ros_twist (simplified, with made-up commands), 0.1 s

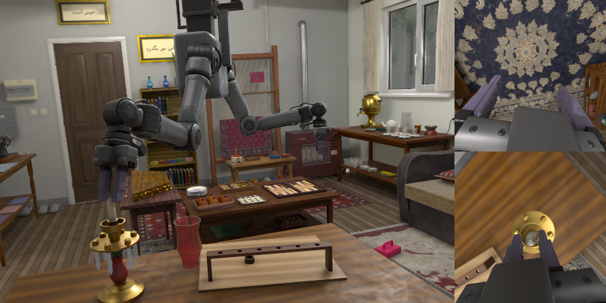R -84 -859 1101, -8 -37 -93, -98 20 0, 29. L 525 228 995, 0 0 -100, 0 -100 0, 94. Base. Camera 319 -1659 1340, -14 98 -17, 99 13 -6

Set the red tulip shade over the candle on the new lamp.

right_twist: {linear: {x: 0.075, y: 0.078, z: 0.075}, angular: {x: -0.20, y: 0.08, z: 0.04}}
right_gripper: {position: 0.036}
left_twist: {linear: {x: 0.000, y: 0.000, z: 0.000}, angular: {x: 0.00, y: 0.00, z: 0.00}}
left_gripper: {position: 0.094}
cmd_vel: {linear: {x: 0.000, y: 0.000}, angular: {z: 0.00}}
